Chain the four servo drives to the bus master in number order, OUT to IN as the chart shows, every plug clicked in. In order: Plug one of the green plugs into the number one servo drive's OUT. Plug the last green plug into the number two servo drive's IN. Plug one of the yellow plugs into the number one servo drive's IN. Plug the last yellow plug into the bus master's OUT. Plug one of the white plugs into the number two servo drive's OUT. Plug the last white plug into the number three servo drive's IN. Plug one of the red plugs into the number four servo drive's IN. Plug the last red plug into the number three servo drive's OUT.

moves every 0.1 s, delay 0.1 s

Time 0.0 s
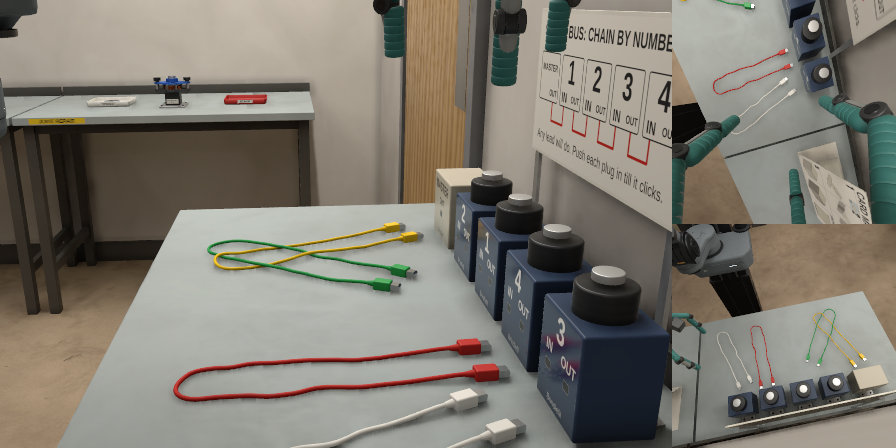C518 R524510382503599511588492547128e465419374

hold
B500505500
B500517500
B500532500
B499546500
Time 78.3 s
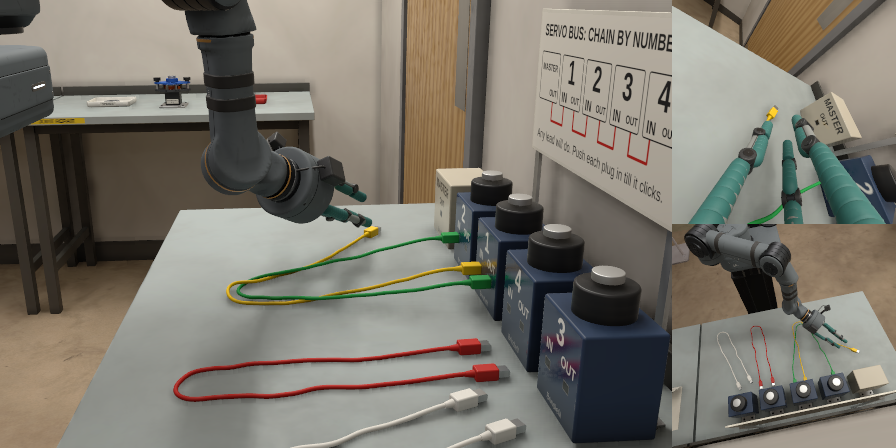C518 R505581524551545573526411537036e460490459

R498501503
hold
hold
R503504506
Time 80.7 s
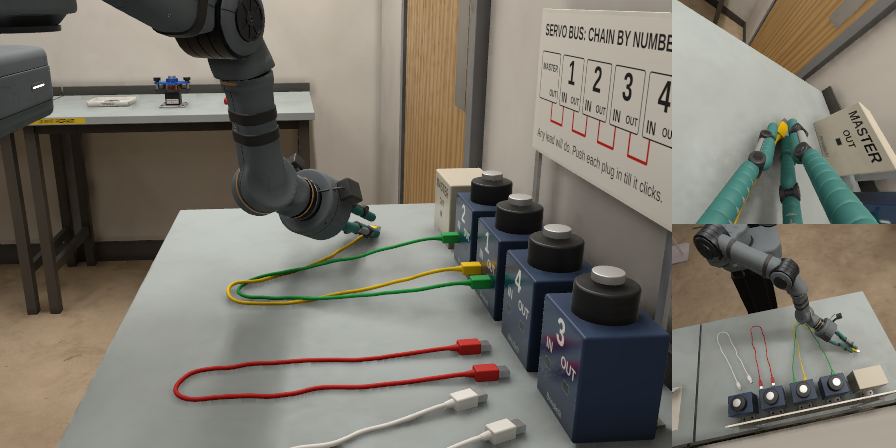C518 R511591538551544573525410536019e463503465

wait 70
R501492500
R501485500
R503484499499501500500
R505487500500504500500
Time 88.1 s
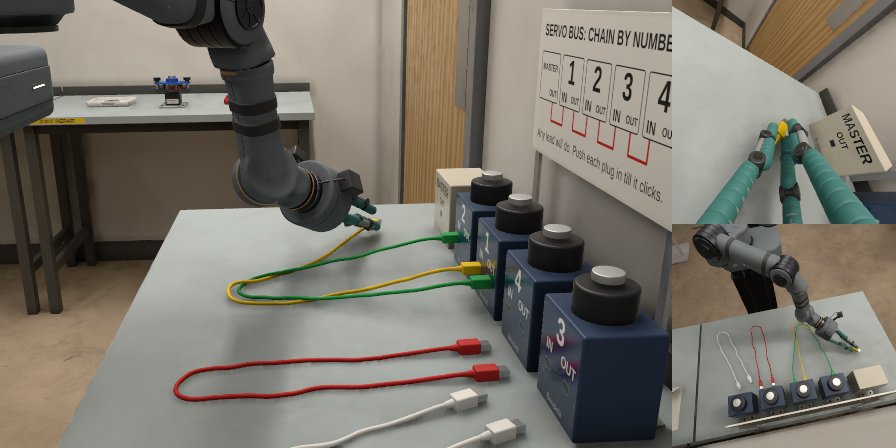C518 R512586537552545573525411537019e464498465

R507491501500510500500
R507495500500515500500
R506496499500518500500
R506496499500519500500
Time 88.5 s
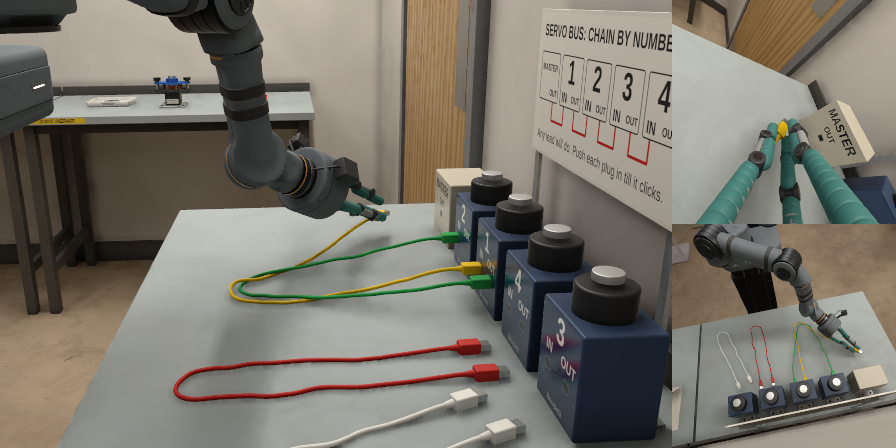C518 R515583537564545562533411531019e458496471

R507497499500519499500
R508497498500519499500
R508498498500519500500
R509497498500519500500
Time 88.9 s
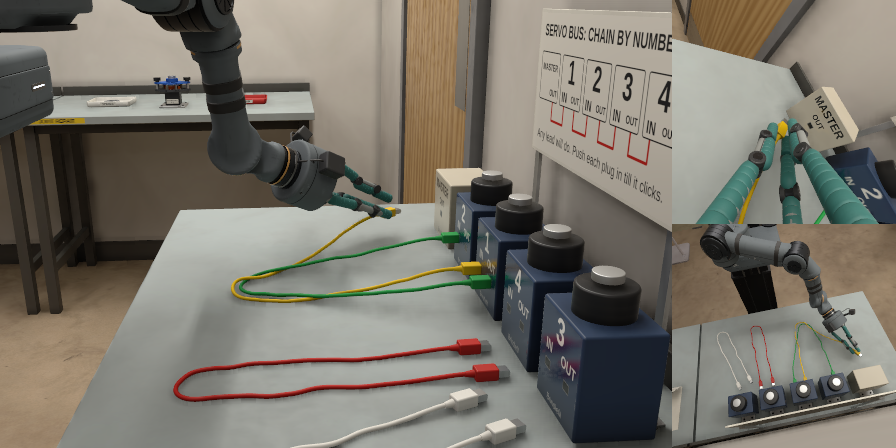C518 R518582536579545543540411521019e453496480

R508498498500519500500
R508499498500519500500
R508499498499519499500
R508499498499518499500
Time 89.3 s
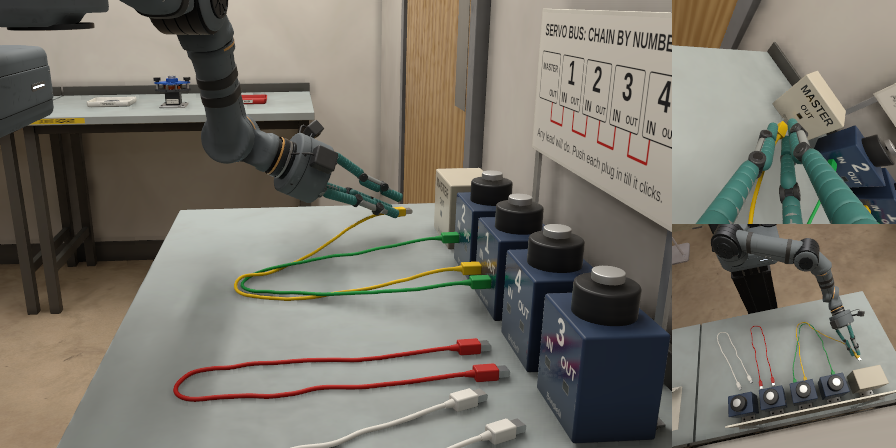C518 R522581536587545520544411509019e450498491

R509500497500514500500
R510500497500510500500
R513501496500506500500
R513503497
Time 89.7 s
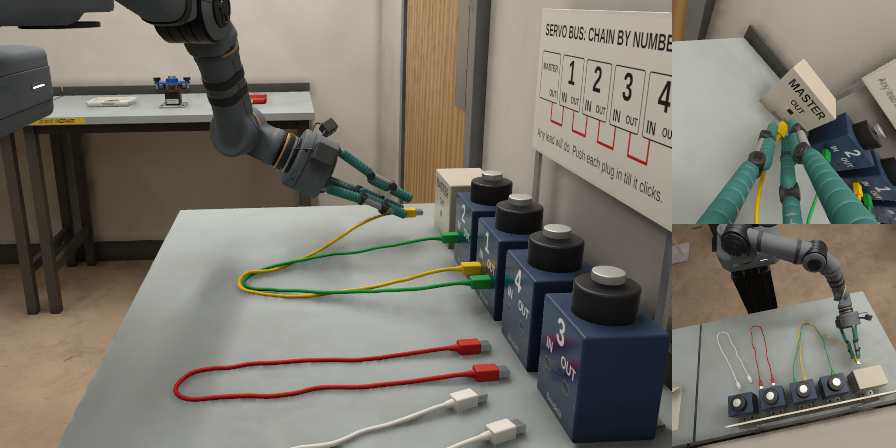C518 R526581534589545505545411503019e450501497

R509502498
hold
hold
hold
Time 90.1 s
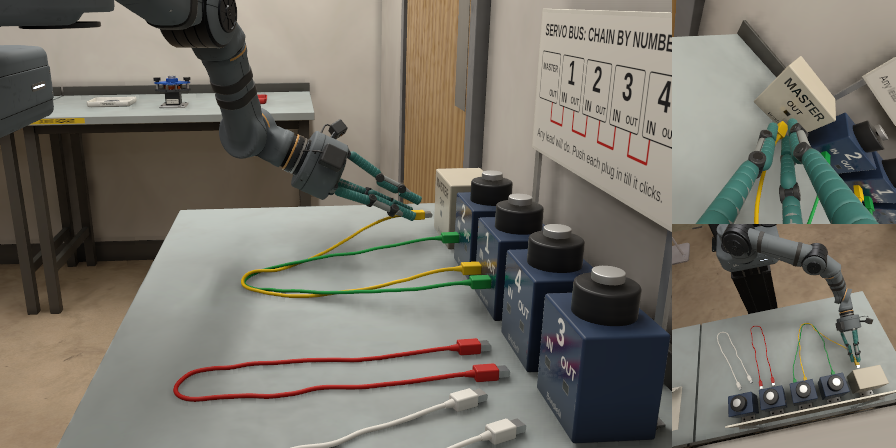C518 R529582534589545505545411502019e452502496

hold
hold
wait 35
R505500503
R510500506
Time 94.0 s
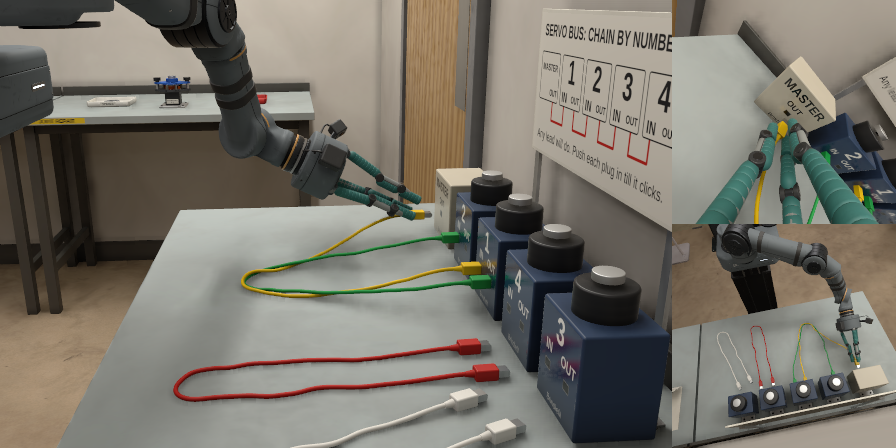C518 R529582534589545505545411502019e452502496

R511500505
R509500502
R508500500
R509500500
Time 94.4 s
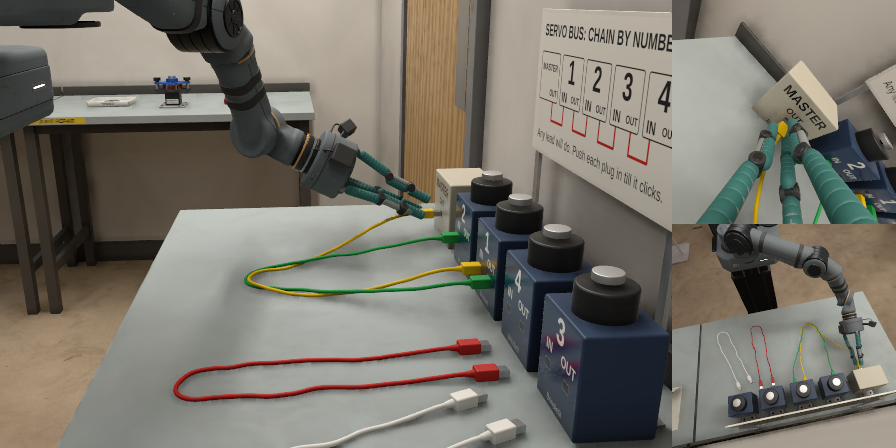C518 R533582535589545505545411502019e454504496

R510500501
R512500502
R512500502
R514500501
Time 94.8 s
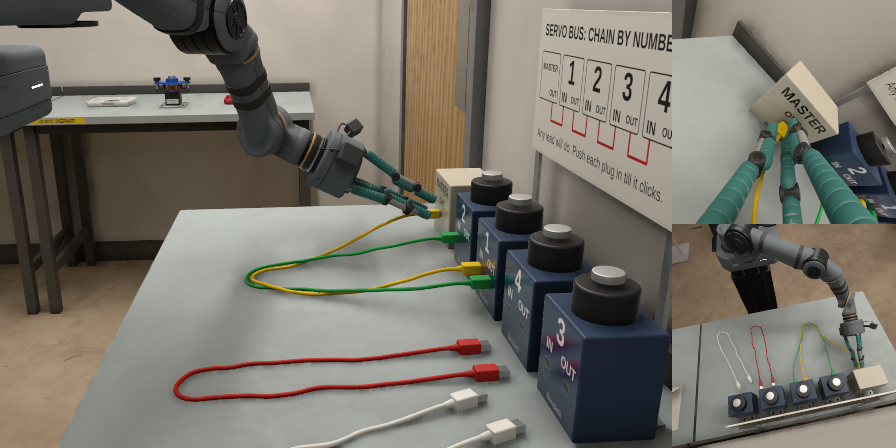C518 R536582536589546504546411502019e456505496

R512500501
hold
R506499501501500498500
R502499500
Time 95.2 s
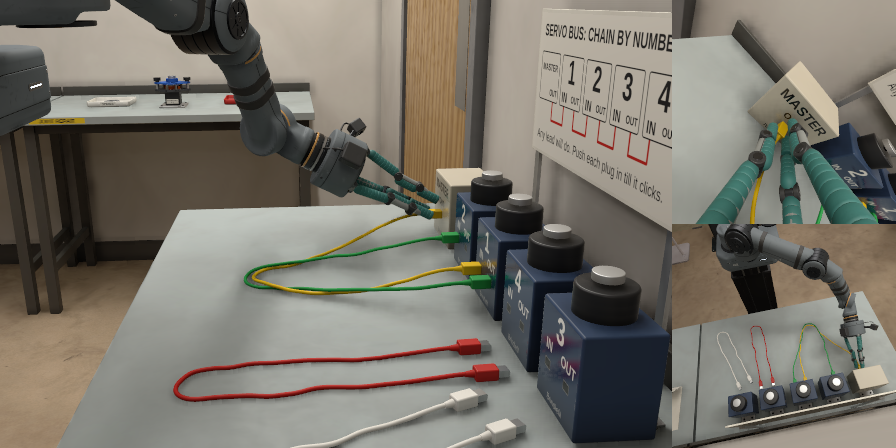C518 R536582536589546505546411502019e456504496

R499499500
R497499500
hold
hold
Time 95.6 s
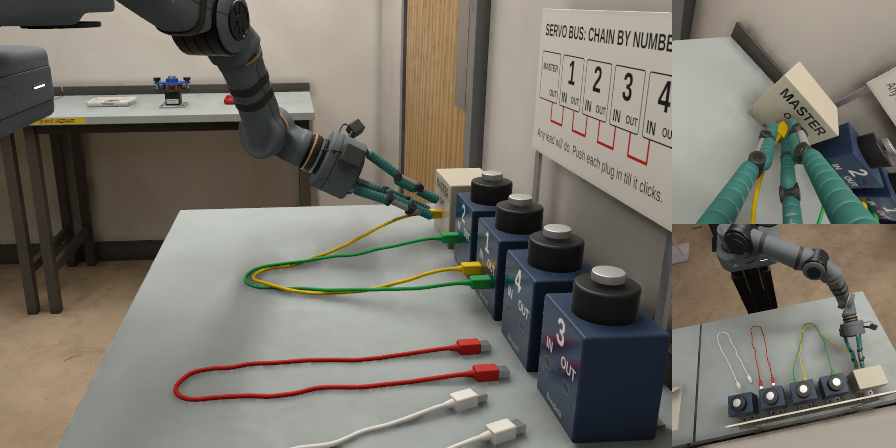C518 R536582536589545505544410502019e456505496

hold
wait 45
R497499500500500500517
hold
hold
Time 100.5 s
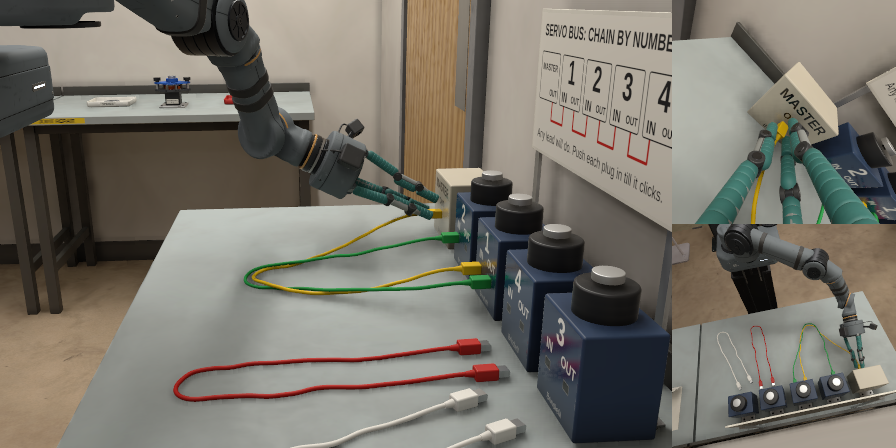C518 R536582536589544505544410502027e455504496

hold
R500501500
hold
R499499500
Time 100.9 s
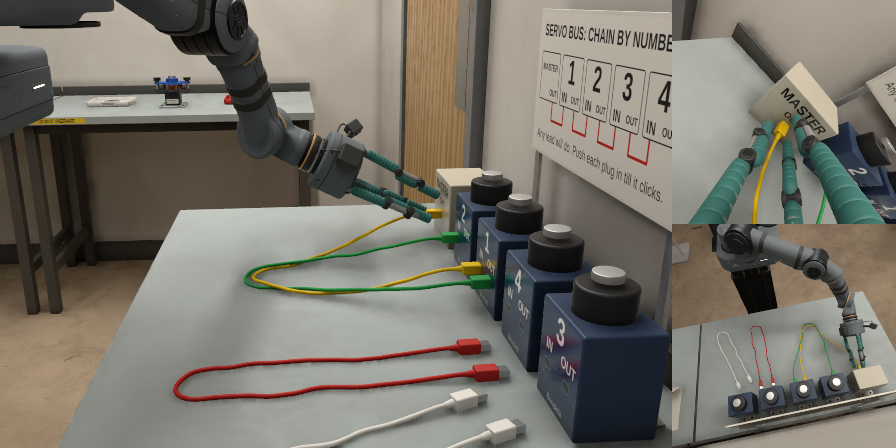C518 R535582536589544505544410502036e455505496

R495494500
R490488497
R485483489500499500500
R483482477500499500500
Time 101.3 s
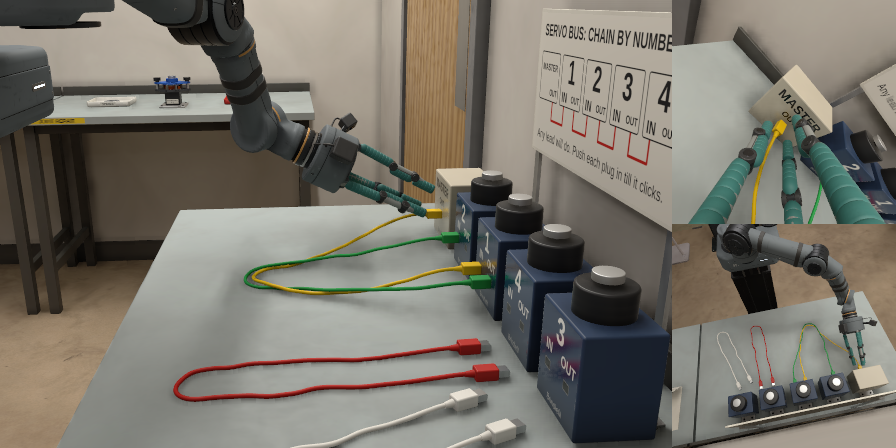C518 R531577534589544506544410502036e454498495

R488489463500498500500
R493497453499497500500
R496501448499497501500
R495501448500497501500
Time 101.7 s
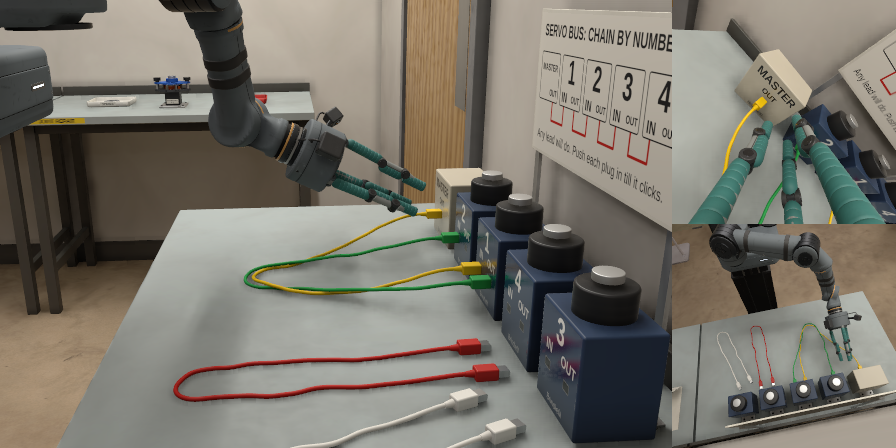C518 R527574516589545510545411504036e454488484

R495501447500497500500
R495501447499497500500
R495502448499497500500
R495502448500496500500
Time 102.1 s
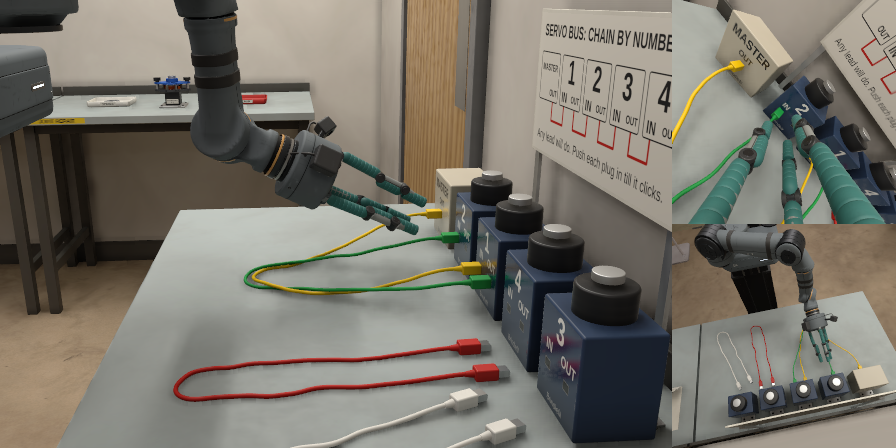C518 R524575493588545515545411507036e454484470

R495501448500496500500
R495501448500497501500
R495501448499497501500
R495501448499496500500
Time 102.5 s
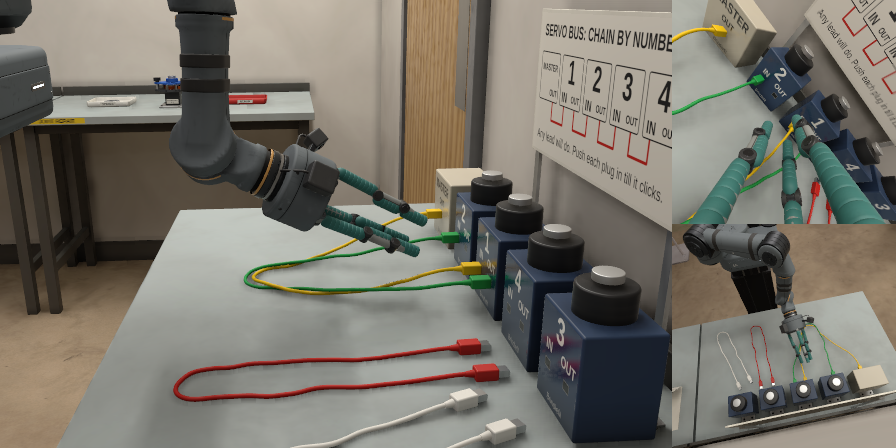C518 R521575471587546520545411510036e457482455

R495501448500496500500
R495502448500497500500
R495502448500497500500
R495501449500496500500
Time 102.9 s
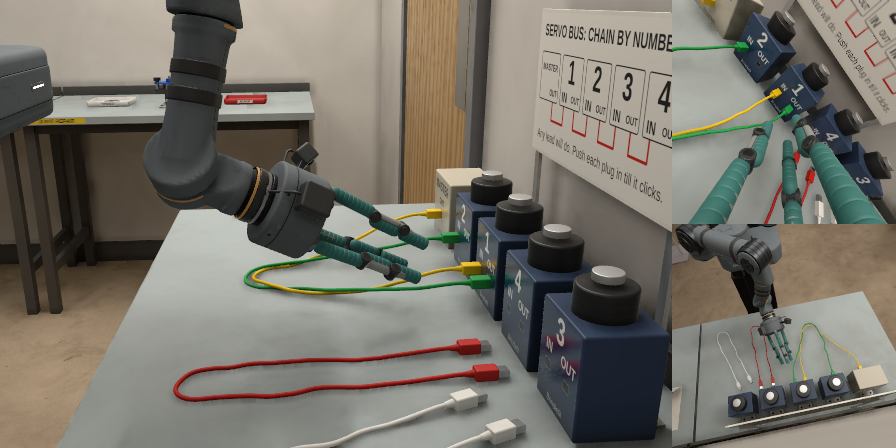C518 R519575449585546524544411513036e463484437

R495502449500496500500
R495503448500496501500
R495505448500496501500e521509435
R495506449500496500500e521511429
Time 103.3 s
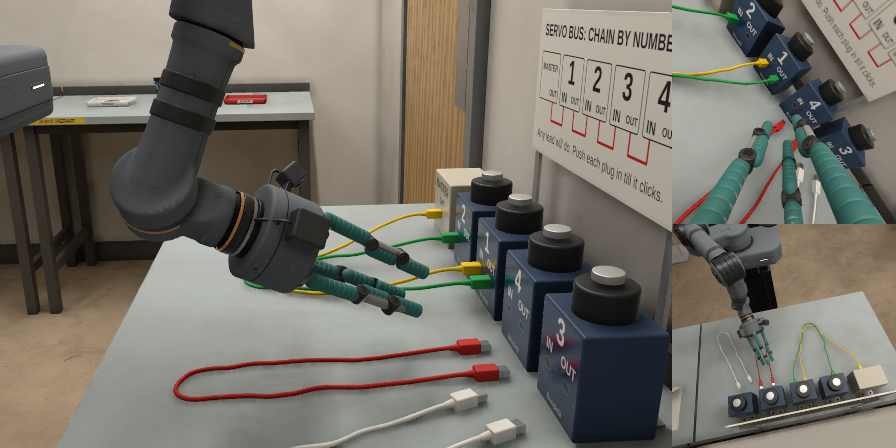C518 R516577426583547529544412515036e470486412

R494507449500496500500
R494508451500496500500
R495507455500496500500
R496506462500496500500
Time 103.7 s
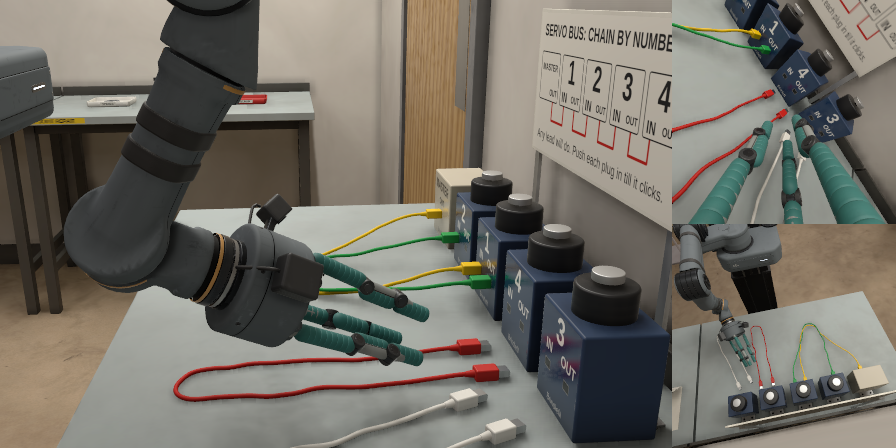C518 R513580406582547534543412518036e474490380

R497504473
R498503483500499501500
R500501492500499501500
R500500497
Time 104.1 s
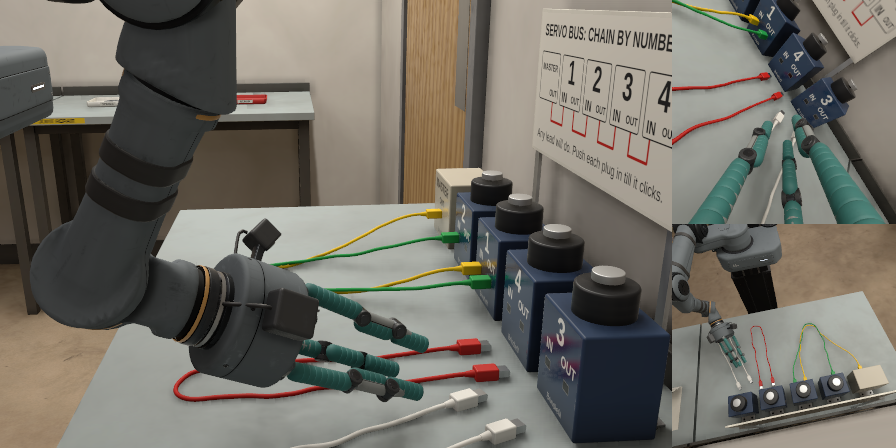C518 R512581397581547536543412519036e471491367

hold
hold
R506504504500501500500
R513507507
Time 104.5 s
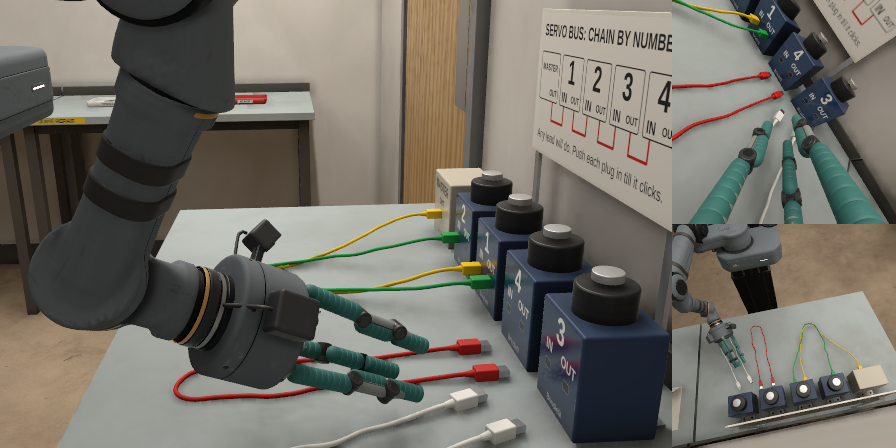C518 R513581397581547536543412519036e472491367

R520511511500501500500
R523513513
R520513511499501501500
R514512508
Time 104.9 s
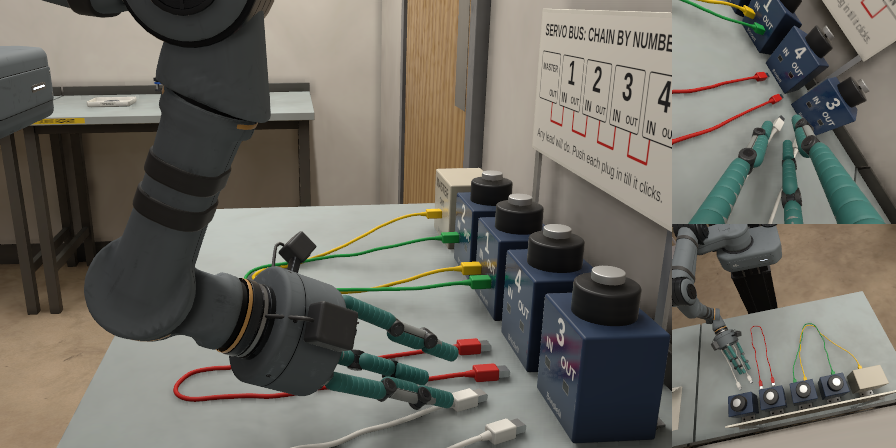C518 R522587402581547535544412518036e476495375

R511510505500501500500
R509509503500501500493
R505507502
R501504501
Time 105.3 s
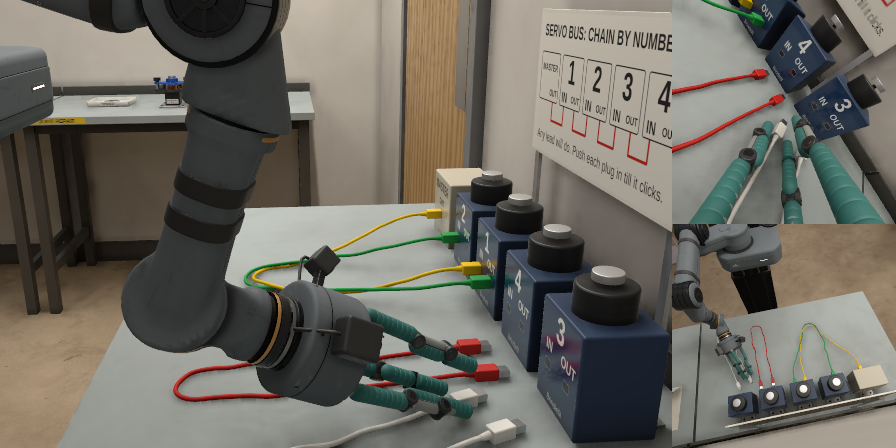C518 R526591404581547534544412518030e477498378

hold
hold
R499500500500500500471
R500500500
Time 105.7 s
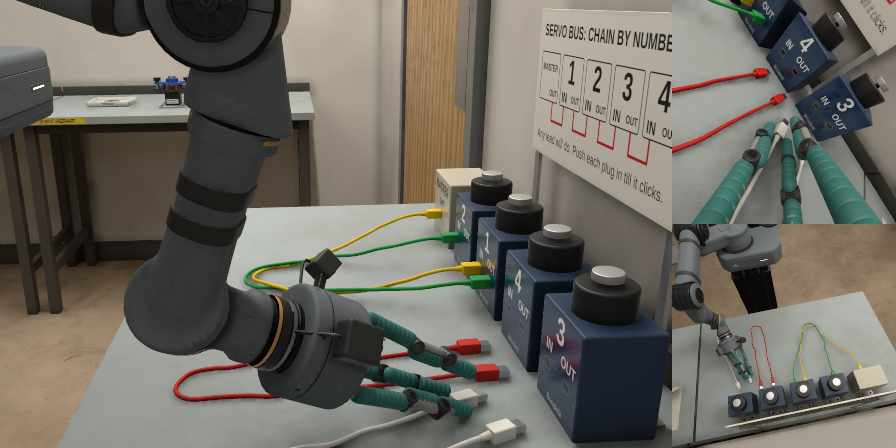C518 R526591404581547534544412518026e477498378

hold
hold
hold
hold
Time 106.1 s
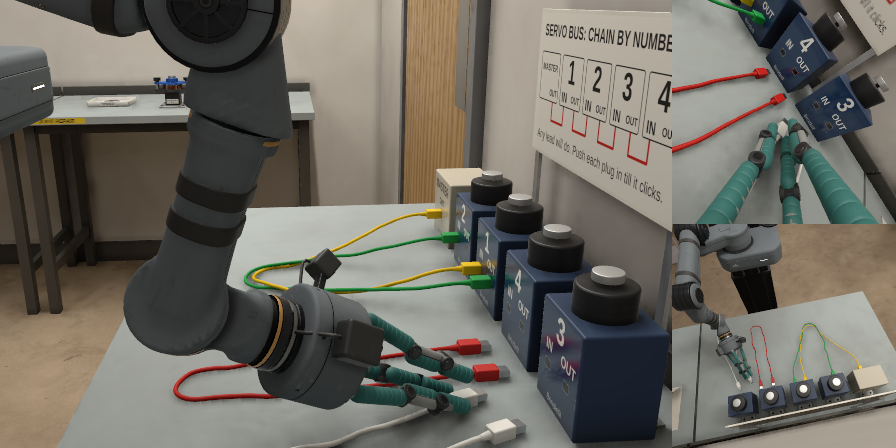C518 R526591404581547534544412518019e477498378

hold
hold
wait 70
R500492500
R500484501
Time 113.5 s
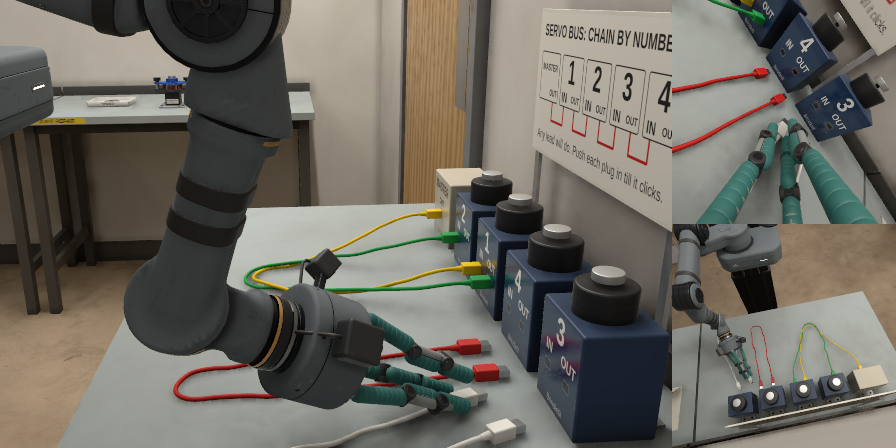C518 R526590404581547534544412518019e477497378

R500476507
R500472515500501500500
R500478530500504500500
R501488545500506499500
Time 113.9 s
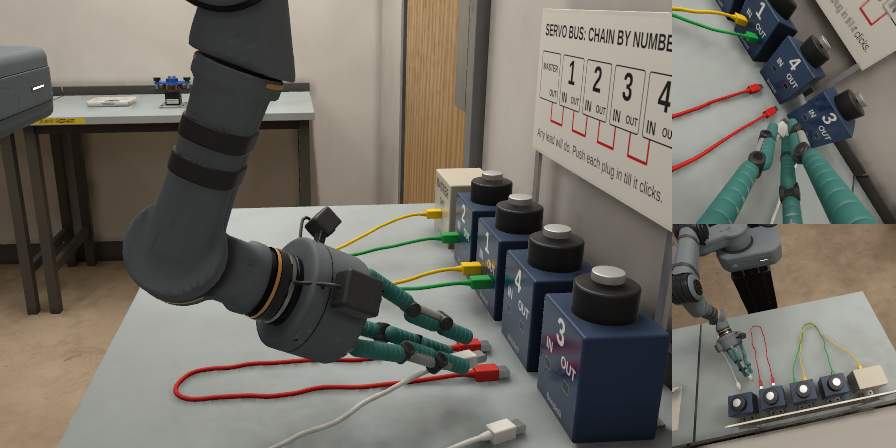C518 R526579411581548533545412517019e479487388

R501495552500506499500
R500497553500506499500
R500498553500507500500
R500498553500507500500
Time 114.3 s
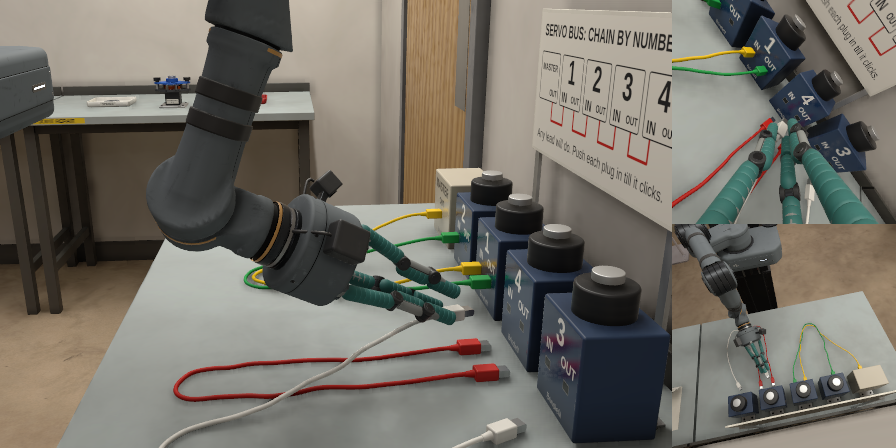C518 R526578433584548525546412513019e475485420

R499499554499507500500
R499499554499506499500
R500498554500506499500
R500498554500506500500
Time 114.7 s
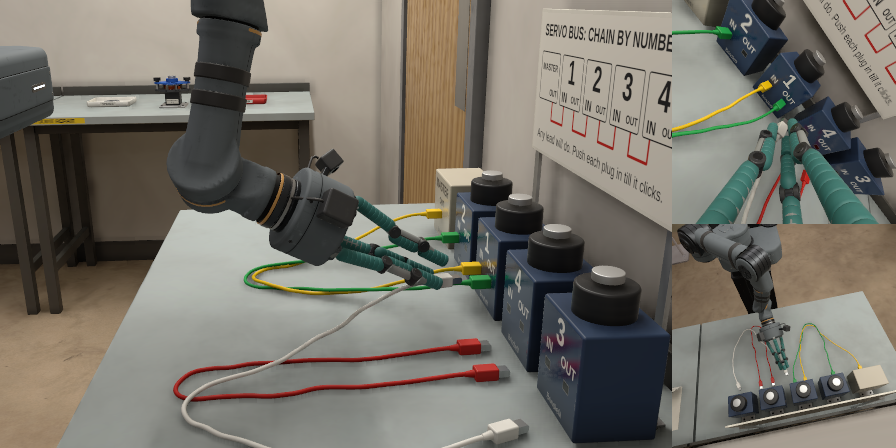C518 R526577456587547517546412509019e465484446

R499498554500506501500
R498498553500506500500
R499498551500506500500
R500500548500506500500
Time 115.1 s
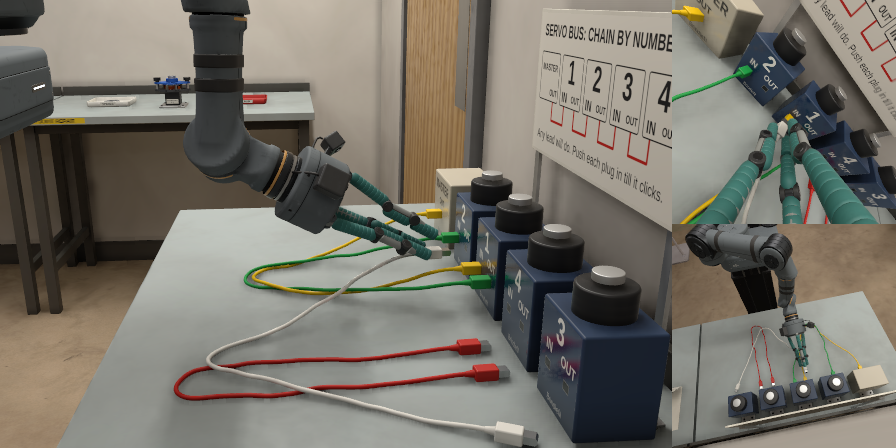C518 R526576478588547509547412505019e458483464

R504505537500504500500
R509510525500502500500
R511512512
R510511504
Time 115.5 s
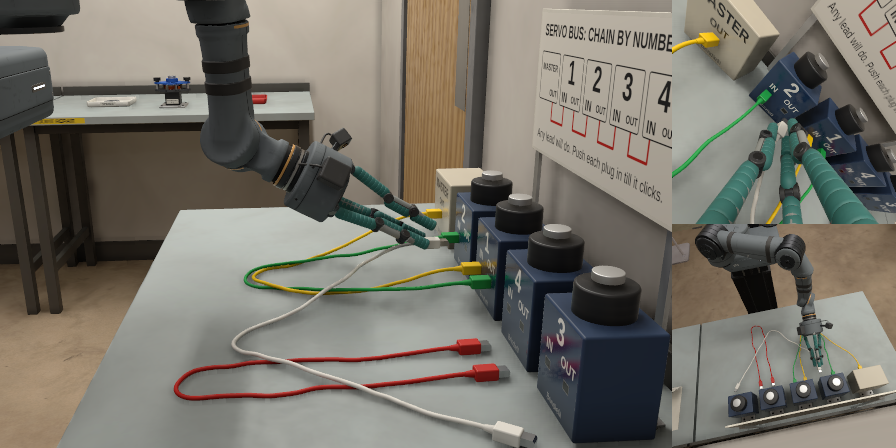C518 R529580490588547504547412503019e458488473

R506507501
hold
hold
hold
hold
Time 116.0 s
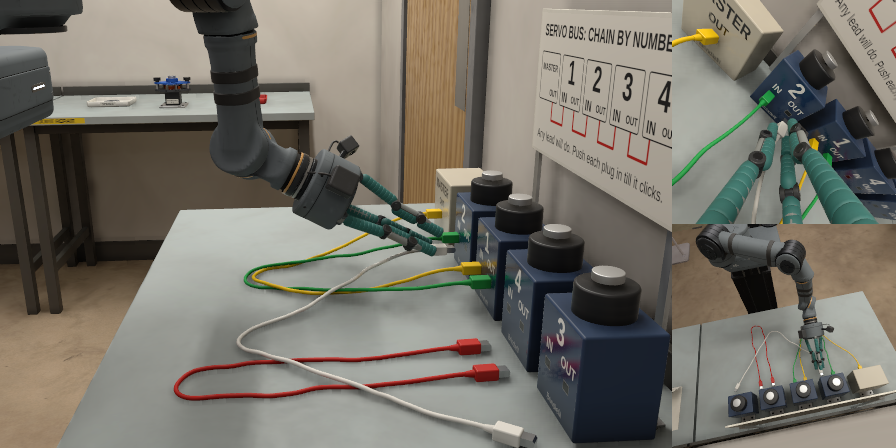C518 R531582491588547505547412503019e460490472

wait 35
R501500500
R505500502500501500500
R510500504501501499500
R511500504
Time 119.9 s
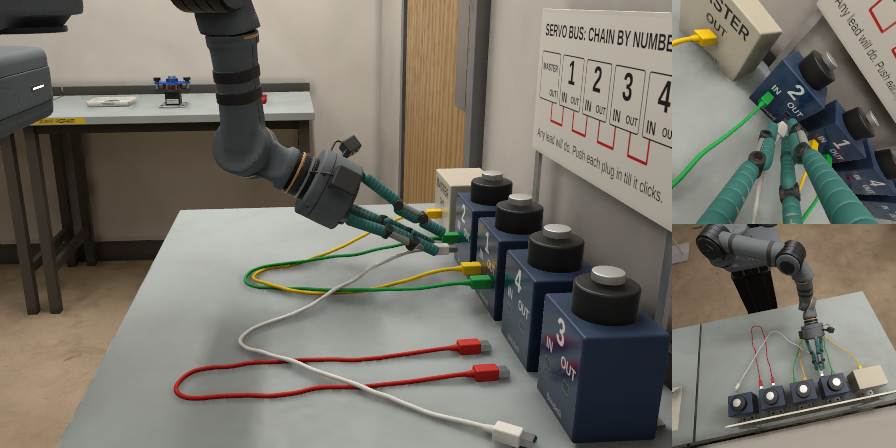C518 R533582491588547504547412502019e461491472

R509500502
R508500500
R508500501
R509500501
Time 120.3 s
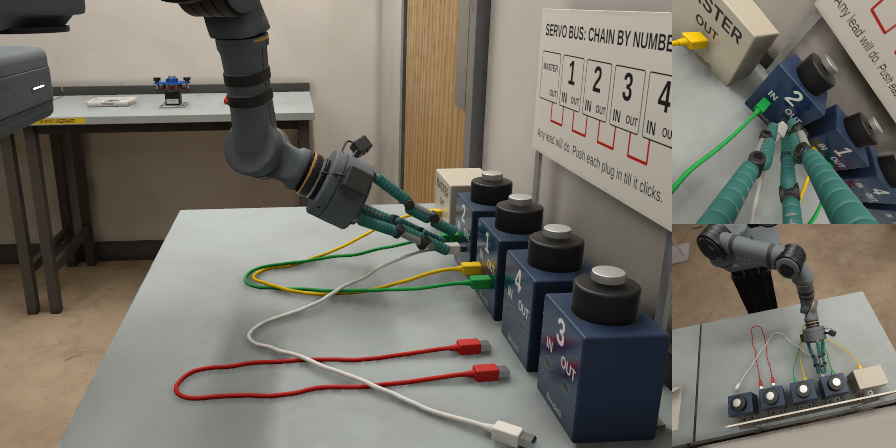C518 R537582492588547505547412501019e463491471

R512500501
R513500501
R515500501
hold
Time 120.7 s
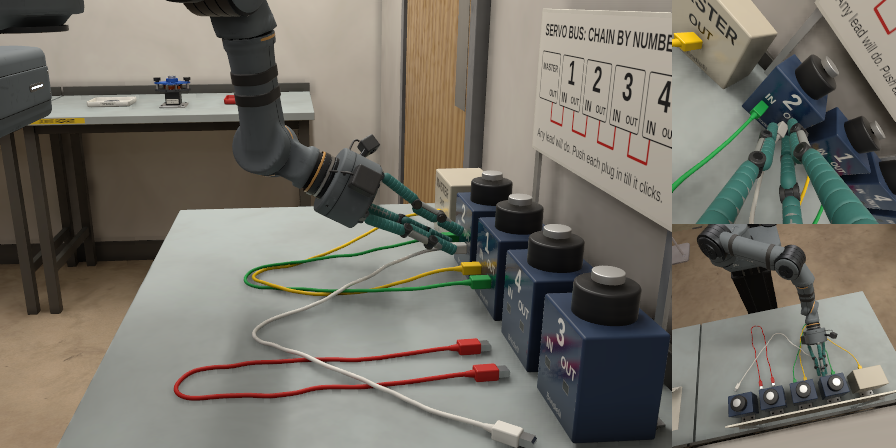C518 R539582492588548505548412502019e465491471

hold
R507500500
R502500500
R500500500
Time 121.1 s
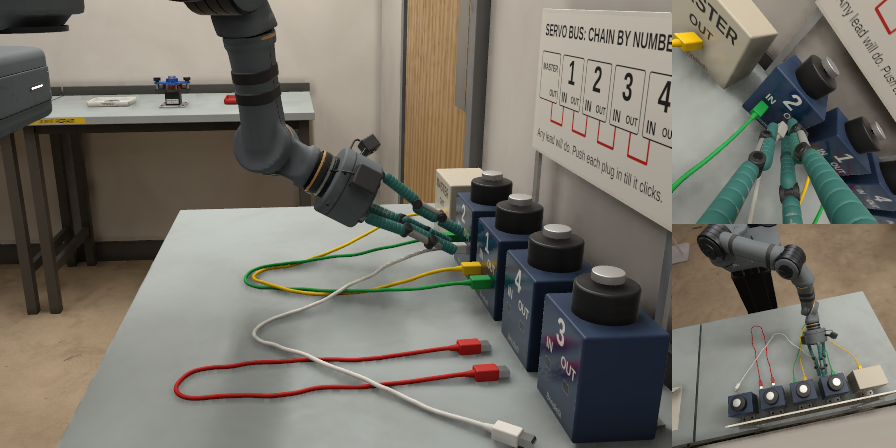C518 R539582492588547505547412502019e465491471

R498500500
hold
R498500499
hold
hold
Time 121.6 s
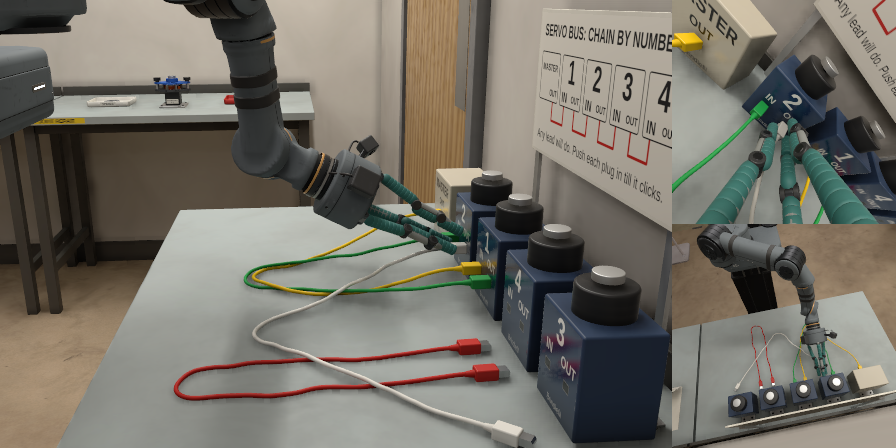C518 R539582492588546505546411501019e464492471

hold
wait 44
R497500500500500500517
hold
hold
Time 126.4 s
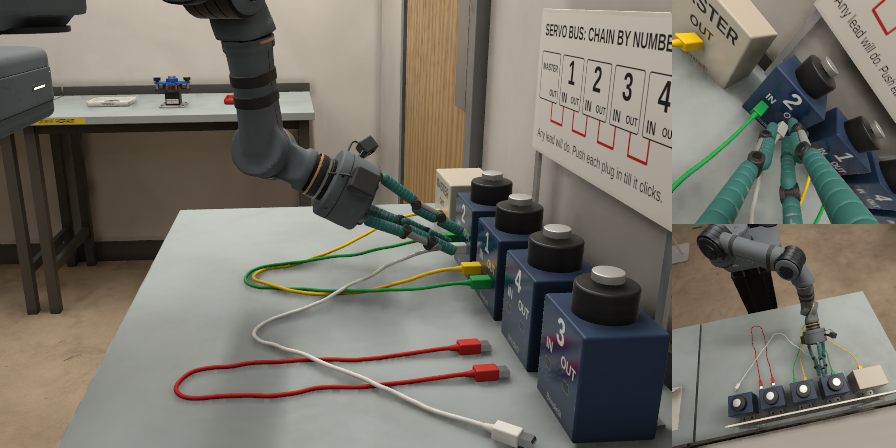C518 R538582492588546505546411501026e464492471

hold
R501500500
R497496499
R492490499
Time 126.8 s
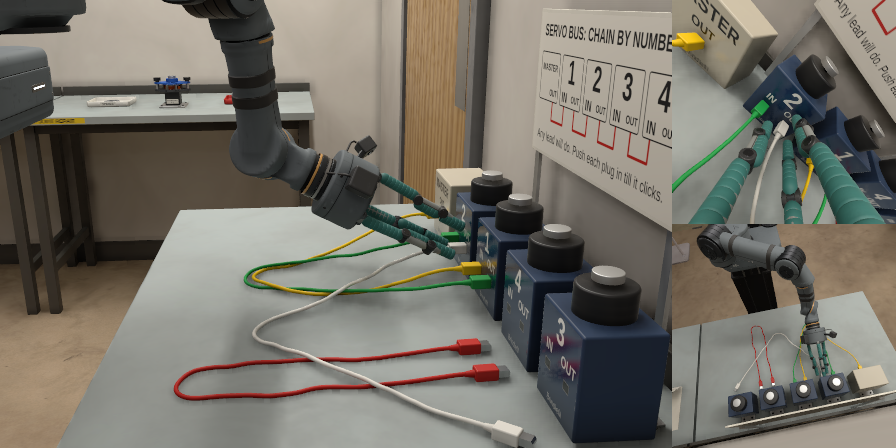C518 R538581492588546505546411501036e463491471

R486485492500502500500
R483482480500505500500
R486487465500508500500
R491495452499511500500
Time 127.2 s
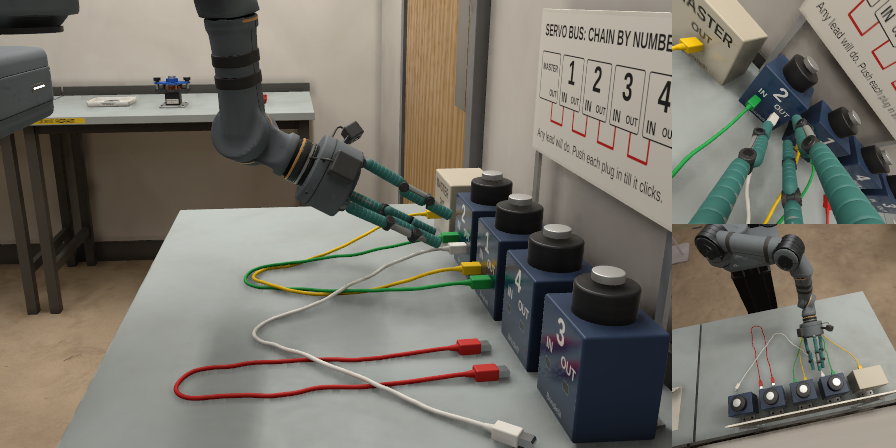C518 R531575484588547500547412498036e459483470

R495500445499512500500
R495502444500513500500
R495502443500513500500
R494501443499513500500
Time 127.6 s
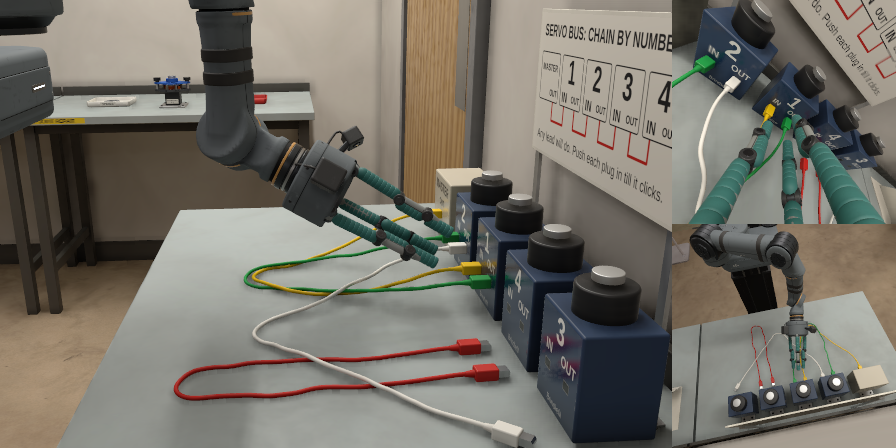C518 R528575460587547484546412490036e460482464

R495501444499513500500
R495501445500513500500
R494502445500513500500
R494503444499513500500
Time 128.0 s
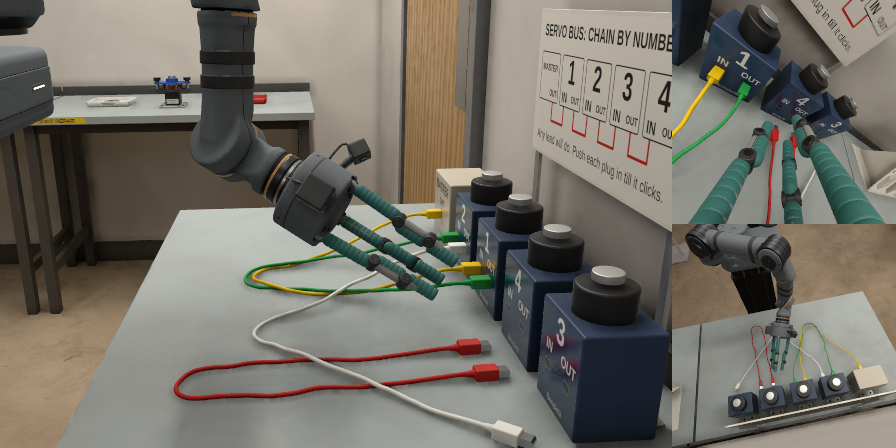C518 R525575436582547468544412482036e463482457

R494505444499513500500
R494507445500513500500
R494509449500512500500
R494510455499510500500
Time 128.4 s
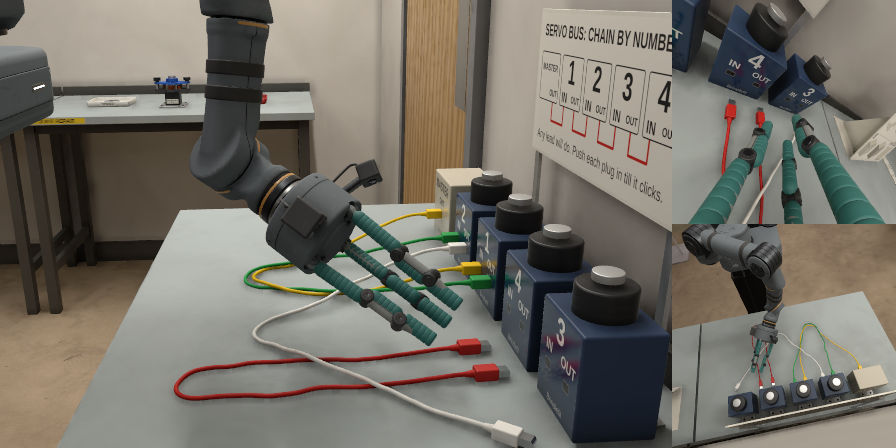C518 R523578412575547454540412474036e468485448

R495508465499508500500
R497505476500506500500
R498503487
hold
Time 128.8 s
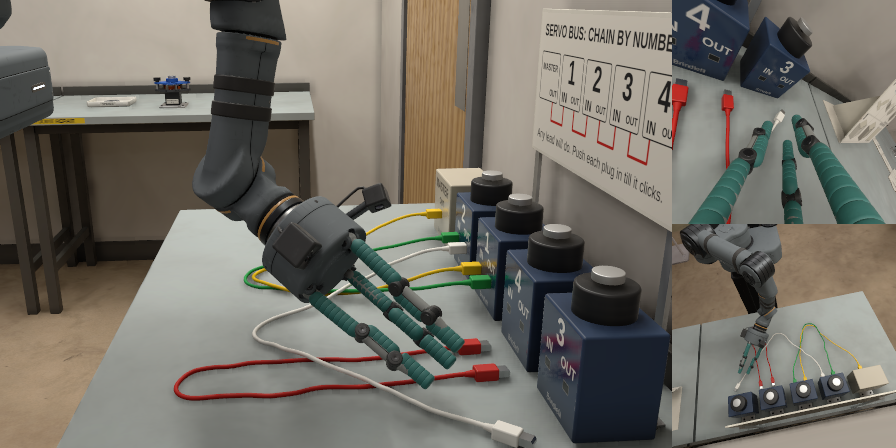C518 R521581401571547447537412471036e471488442

R500500499
hold
hold
R504502498
R509505495
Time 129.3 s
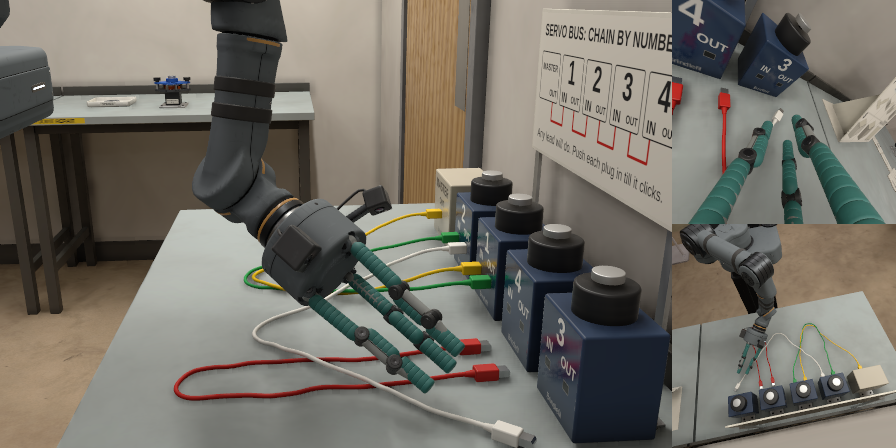C518 R522581401571547447537412471036e472488442

R516509491500499500500
R522513488
R521513487500499500500
R517512491
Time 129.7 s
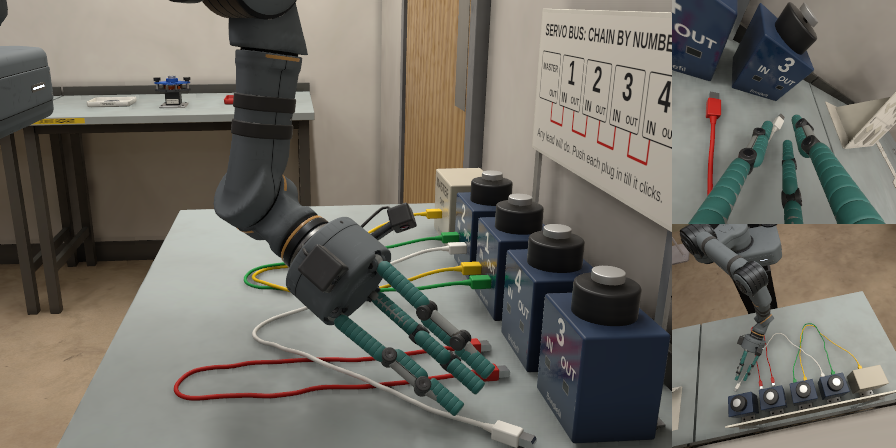C518 R530586396571547447537412472036e477493434

R512511493
R509510495500499500493
R506507496
R502505499
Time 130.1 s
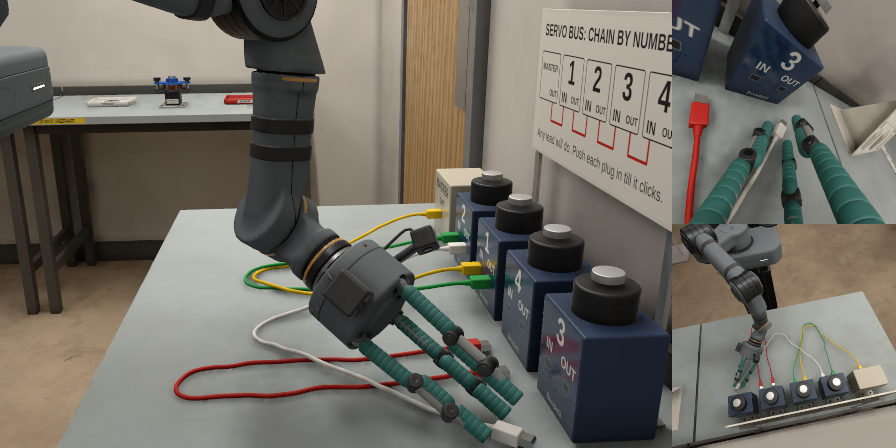C518 R534590393571547448537411472031e480497430

hold
hold
hold
R500501500501500500471
